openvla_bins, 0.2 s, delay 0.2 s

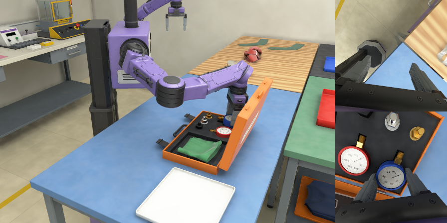R 272 28 1259, -7 87 48, -7 -49 87, 66. L 51 -504 1799, 0 90 44, 100 -2 3, 94. Base. Camera 643, 0 -90 -45

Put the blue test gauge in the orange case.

128 131 130 124 131 122 152 128 128 128 128 128 128 255 128 128 128
